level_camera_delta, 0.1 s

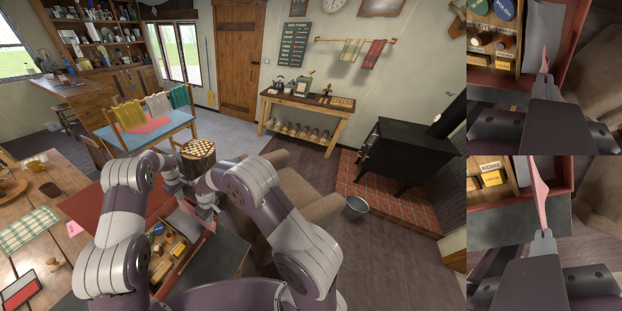R -104 646 353, -1 100 0, 54 1 84, 2. L -262 645 463, 2 100 -1, 54 0 84, 3. Base. Camera 894, 0 63 77, 100 0 0

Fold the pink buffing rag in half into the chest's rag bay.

R500500500500500500498 L500500500500500500503 B500500500
